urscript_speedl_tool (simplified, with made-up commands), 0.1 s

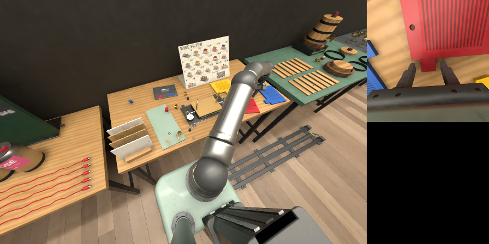R 490 647 669, 0 100 0, -100 0 -5, 52. Base. Camera 676, 0 83 56, 100 0 0

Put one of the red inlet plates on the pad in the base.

speedl(in_tool([0.001, -0.003, 0.047, 0.00, 0.00, 0.00]), a=5)
rq_move(135)
set_base([0.000, 0.000, 0.00])
